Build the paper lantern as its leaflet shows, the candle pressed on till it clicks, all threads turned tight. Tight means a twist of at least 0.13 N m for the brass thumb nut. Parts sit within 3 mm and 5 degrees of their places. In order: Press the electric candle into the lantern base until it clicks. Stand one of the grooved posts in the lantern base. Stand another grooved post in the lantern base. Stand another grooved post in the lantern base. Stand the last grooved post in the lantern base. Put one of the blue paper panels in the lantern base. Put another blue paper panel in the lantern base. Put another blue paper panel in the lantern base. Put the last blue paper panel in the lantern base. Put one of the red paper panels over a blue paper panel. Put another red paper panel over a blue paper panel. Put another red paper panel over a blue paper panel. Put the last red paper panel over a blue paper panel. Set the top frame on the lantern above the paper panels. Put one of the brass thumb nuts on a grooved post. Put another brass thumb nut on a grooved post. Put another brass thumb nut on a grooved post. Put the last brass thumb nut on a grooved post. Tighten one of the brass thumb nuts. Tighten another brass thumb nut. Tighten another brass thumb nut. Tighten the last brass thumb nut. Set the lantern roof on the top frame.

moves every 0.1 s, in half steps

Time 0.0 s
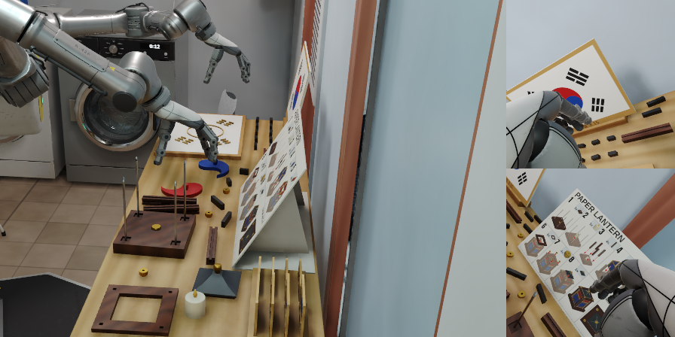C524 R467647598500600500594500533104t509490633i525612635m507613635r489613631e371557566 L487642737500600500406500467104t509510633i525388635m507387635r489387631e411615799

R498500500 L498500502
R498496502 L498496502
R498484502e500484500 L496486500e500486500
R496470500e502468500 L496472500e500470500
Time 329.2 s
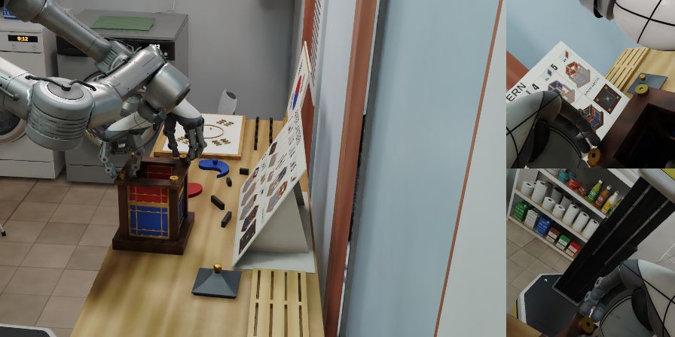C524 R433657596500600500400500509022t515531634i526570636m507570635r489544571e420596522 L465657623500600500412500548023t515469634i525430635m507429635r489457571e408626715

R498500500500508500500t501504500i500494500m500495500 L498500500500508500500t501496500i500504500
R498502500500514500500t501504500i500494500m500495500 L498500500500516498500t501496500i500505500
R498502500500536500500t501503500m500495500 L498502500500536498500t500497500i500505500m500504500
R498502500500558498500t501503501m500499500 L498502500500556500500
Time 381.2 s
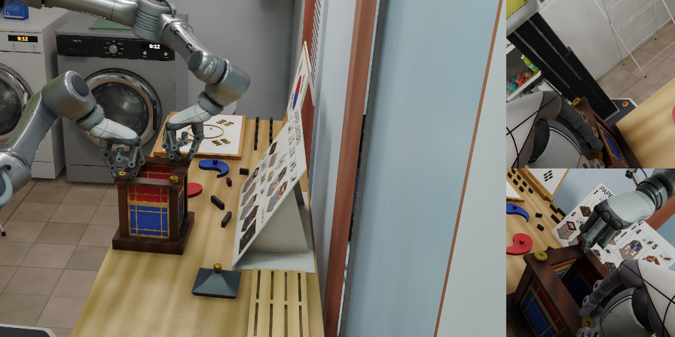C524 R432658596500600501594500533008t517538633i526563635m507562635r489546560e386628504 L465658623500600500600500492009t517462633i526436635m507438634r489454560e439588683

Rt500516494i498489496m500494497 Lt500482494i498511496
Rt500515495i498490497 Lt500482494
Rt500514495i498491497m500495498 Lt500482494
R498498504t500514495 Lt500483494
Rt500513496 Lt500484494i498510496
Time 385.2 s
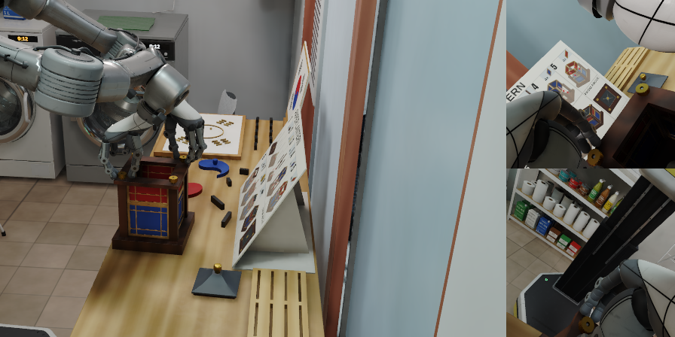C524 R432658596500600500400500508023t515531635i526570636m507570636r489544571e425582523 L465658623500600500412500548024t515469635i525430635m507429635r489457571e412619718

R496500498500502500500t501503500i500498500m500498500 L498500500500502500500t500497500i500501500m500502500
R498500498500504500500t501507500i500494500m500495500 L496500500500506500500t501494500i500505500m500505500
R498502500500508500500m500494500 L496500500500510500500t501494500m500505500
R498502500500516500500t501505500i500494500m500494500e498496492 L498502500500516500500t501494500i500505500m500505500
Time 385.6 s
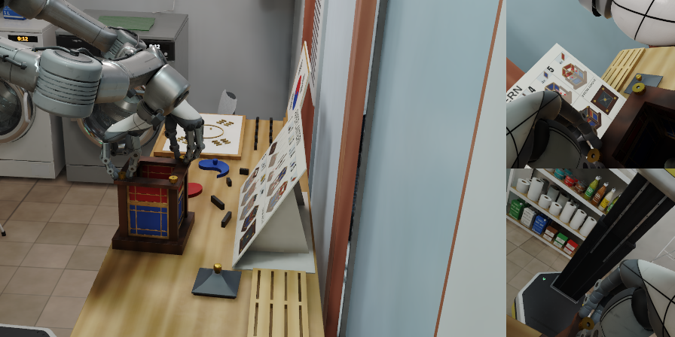C524 R432658596500600500401500512014t516536635i526566636m507566636r489544571e424582522 L465657623500600500414500552015t516465635i525434635m507433635r489457571e412618719

R498502500500536500500t501506498i500498499m500498499 L498502500500534500500t500496499i500501500m499502500
R498502498500556500500t501514495i499495498m499495497r500500497 L498502500500556500500t501486495i499506498m499506497r500500498
R498502498500580500500t502517494i499494497m499494496e465502432 L498502500500580502500t502477491i498510496m499510495r500500497
R496502498502596500500t501514495i499495498r500500497 L500500500500596502500t502478491r500500497
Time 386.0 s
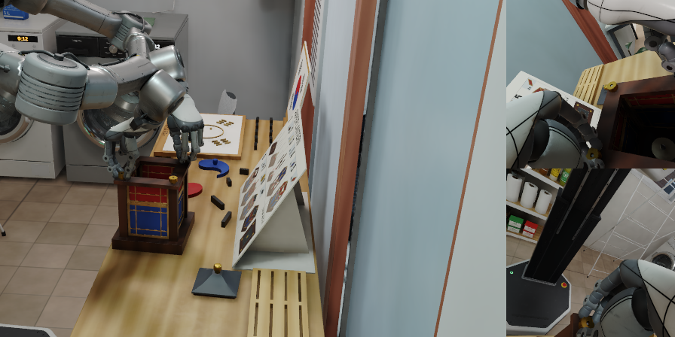C524 R432658596500600499414501551010t517538634i526564635m506564634r489544569e420582513 L464658623500600501442499582009t517461634i525436635m506436635r489457569e416607725

R496500496502602498500t501516494i498493497m500494497r500500497 L500500500500602500500t502478491i498510496m500510495r500500497e552402495
R496502496502602498500t501519493i498491497m500493498r500500497 L502500500498602500500t502478491r500500497
R496502498502602498500t501520492i498489496m500492497r500500497 L502500500498600502500t501478491r500500497
R494502500502600498500t501521491m500491496r500501497e431552439 L500500500500600502500t501478491r500499497
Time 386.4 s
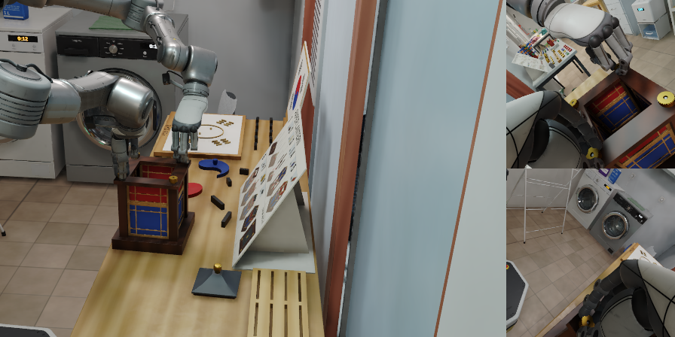C524 R432658596500600497483502598008t517540633i526564635m506564634r489544565e409582496 L465658624501600501524499597008t517460633i525436635m506436634r489456565e426590720

R494502500504600498500t501520492m500492496r500501497e418598452 L500498498500602502500t501479491r500499497
R496500500504604496500t501520492r500501497 L500498496500606502500t501479491r500499497
R496500502502606496500t501519493r500501497 L498498496500606502500t501479491r500499497
R496500502502606496500t501519493m500493497 L496498496502606502500t501479491
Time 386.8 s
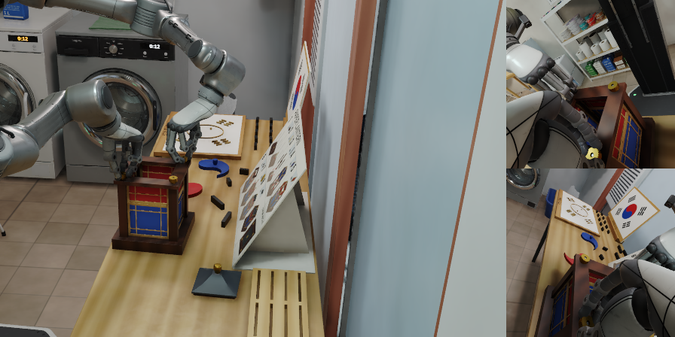C524 R432658596498600499557501582008t517539634i526564635m506563634r489545561e393606490 L465658624501600499586500551008t517461633i525436635m506436634r489455561e435590702

R496500502500606496500t501519493r500501499 L496500496502606500500t501478491r500499499
R498500502500604496500t501519493i497491497r500501499 L496498496502604500500t501477491i499511496r500499499e519486401
R498500504500572496500t501518493m500494497 L496498498504570500500t500477491
R498498502498528496500t501518493 L496498498504528500500t500478492i498510497
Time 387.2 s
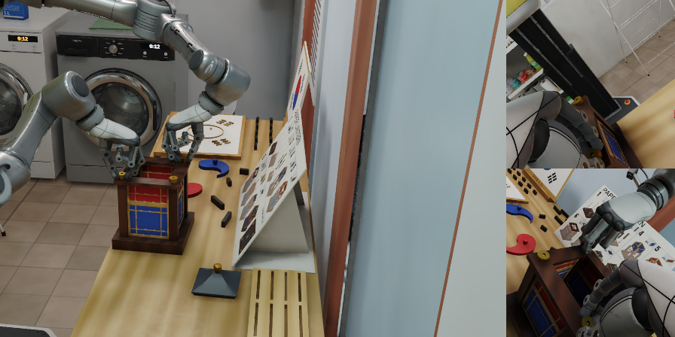C524 R432658596499600501593500536009t517539634i526564635m507563634r489546560e386627503 L465658623500600499600500495008t517461633i526437634m506436634r489454560e439588684

Rt500518494 Lt500479492m500509496
R500500502t500517494 Lt500480492
Rt500517494 Lt500483494i499508497m500507497
Rt500518493i498492497m500495498 L496498500500498500500t500493498i500503499m500503499
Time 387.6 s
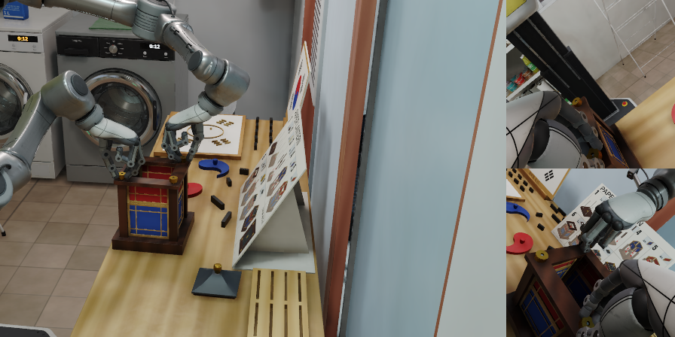C524 R432658596500600500594500533009t517538634i525564635m507563634r489546560e386628504 L465658623500600500600500492009t517461634i526437635m507436634r489454560e439588683

Rt500518493 L496498500500496500500t500499500i500499500m499500500
Rt500518493 L496498502500492500500t500500499m500499500
Rt500518493 L496498502500484500500t500500499i500499500
Rt500519493i498491497m499494498 L498498500500466500500i500499500m500499500
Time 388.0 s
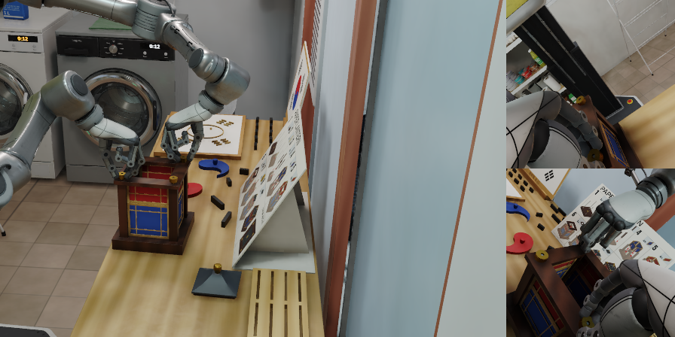C524 R432658596500600500594500533009t517539634i525564635m507564634r489546560e386628504 L465657623500600500600500503013t516464634i526435635m507435635r489454560e439588684

Rt500519493 L498496502500448500500t500501500i500497500m500498500
Rt500519493i498490496m500494497 L498496504500426500500t499504500i500495500m500495500r500501502e489502567
Rt500519493 L498498504500406500500t499506500i500495500r500501506
Rt500518493 L496502504498398500500i500497500r500502508
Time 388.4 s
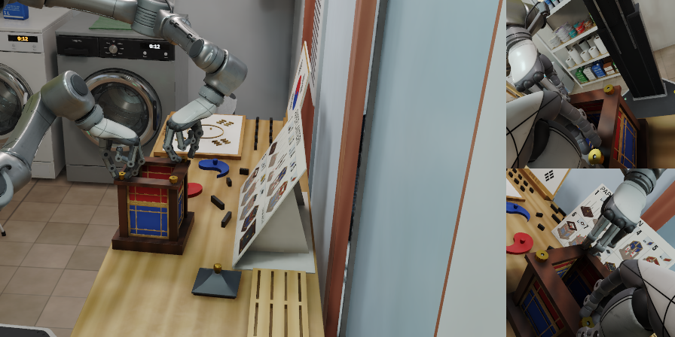C524 R432658596500600500594500533009t517539634i525564635m507563634r489546560e386628504 L465657623500600502581499559023t515469634i526430635m507430635r489455564e436589698

Rt500519493 L496502502498396498500t500502500r500502507e465502602
Rt500520492 L498502502498394498500r500501505
Rt500521492 L498502504498396498500
Rt500521492m499494497 L496504502496398498500r500500502e456516576
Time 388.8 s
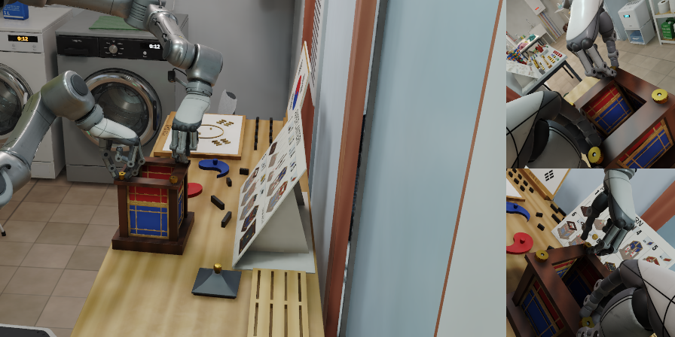C524 R432658596500600500594500533009t517539634i525564635m507563634r489546560e386628504 L465657624500600503514497599024t515470634i526429635m507430635r489456570e428589718

Rt500521492 L494506500496402498500e449556557
Rt499521492 L494506498496432498500
Rt499521491i498490496m500493497 L498502498496470496500
Rt499521491 L498502500
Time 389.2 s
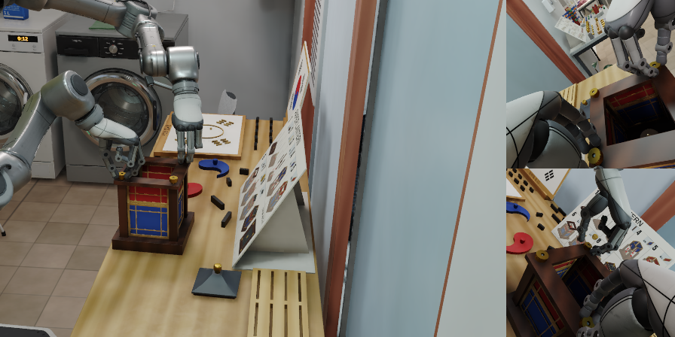C524 R432658596500600500594500533009t517539634i525564635m506563634r489546560e386628504 L465658623500600500473500596024t515469634i526429635m507430635r489457571e420597725

Rt499522491i498489496
Rt499523491
Rt499524491i498488496m500492497
Rt499523491m500493497 Lt500499501i500502501m500501501
Rt499523491i498489496 L498502498500502500500t501496501i500504501m500504501
Rt498521492m500494497 L498502498500506500500i500505500
